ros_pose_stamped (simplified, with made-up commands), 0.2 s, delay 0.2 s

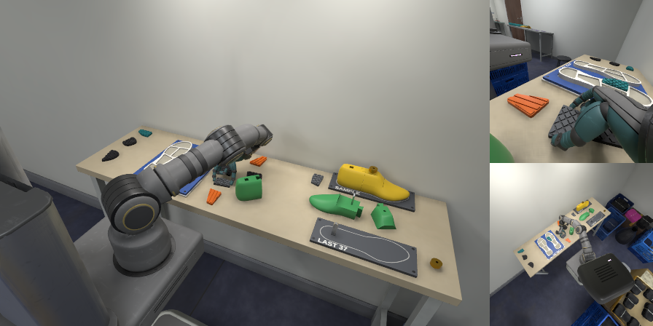R 459 1 12, -56 -5 -82, -9 100 0, 37, tips 13 5 105, 13 72 106, 5 37 59. Base. Camera -260 -422 662, 75 35 -57, 43 -90 1
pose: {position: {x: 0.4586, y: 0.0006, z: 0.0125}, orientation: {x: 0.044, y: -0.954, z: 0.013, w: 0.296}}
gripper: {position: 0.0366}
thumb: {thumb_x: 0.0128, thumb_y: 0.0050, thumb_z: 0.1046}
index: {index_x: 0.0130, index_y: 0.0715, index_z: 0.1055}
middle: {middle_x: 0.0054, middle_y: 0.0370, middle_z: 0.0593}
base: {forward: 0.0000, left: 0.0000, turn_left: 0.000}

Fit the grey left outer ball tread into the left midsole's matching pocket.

pose: {position: {x: 0.4611, y: 0.0050, z: 0.0426}, orientation: {x: 0.009, y: -0.955, z: 0.003, w: 0.296}}
gripper: {position: 0.0216}
thumb: {thumb_x: 0.0128, thumb_y: 0.0153, thumb_z: 0.1046}
index: {index_x: 0.0137, index_y: 0.0601, index_z: 0.1054}
middle: {middle_x: 0.0054, middle_y: 0.0370, middle_z: 0.0558}
base: {forward: 0.0000, left: -0.0002, turn_left: 0.000}
